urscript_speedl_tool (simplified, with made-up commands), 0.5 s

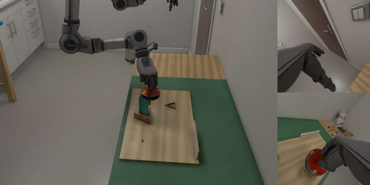R 55 660 1090, 1 100 1, 37 1 -93, 18, tips 15 30 124, 22 65 125, 5 62 125, -12 43 56, -28 40 50. L 237 526 1923, 7 100 3, -40 5 -91, 96, tips 15 12 123, 26 -105 124, 5 -106 125, -16 -106 122, -40 -102 103. Base. Camera 862, 0 54 84, 100 0 0

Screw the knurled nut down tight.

right: speedl(in_tool([-0.001, 0.000, 0.000, -0.01, -0.01, 1.40]), a=5)
right: rq_move(248)
right: set_thumb([0.000, 0.002, -0.001])
right: set_index([-0.001, -0.002, -0.001])
right: set_middle([0.000, -0.002, -0.001])
right: set_ring([0.000, 0.000, 0.000])
right: set_little([0.000, 0.000, 0.000])
left: speedl(in_tool([0.000, 0.000, 0.000, 0.00, 0.00, 0.00]), a=5)
left: rq_move(0)
left: set_thumb([0.000, 0.000, 0.000])
left: set_index([0.000, 0.000, 0.000])
left: set_middle([0.000, 0.000, 0.000])
left: set_ring([0.000, 0.000, 0.000])
left: set_little([0.000, 0.000, 0.000])
set_base([0.000, 0.000, 0.000])
